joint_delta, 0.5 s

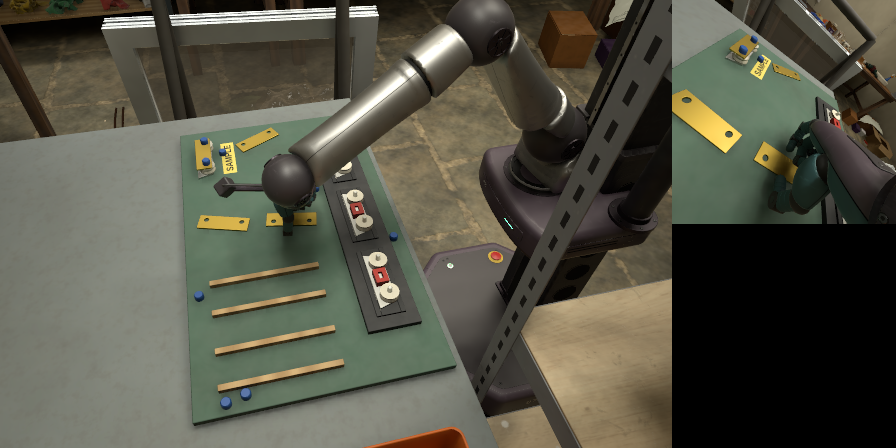R joints -10 43 6 73 -37 84 127, 593 16 19, 0 0 -100, -19 -98 0, 22, tips 17 21 106, 17 72 107, 6 43 74, -10 40 66, -21 39 59. Torso joints 508. Base. Camera 655 669 737, -15 -65 -75, -97 23 1

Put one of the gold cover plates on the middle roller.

R501509497503499488505498t500502500i500500501m500500500r500500500l500500500
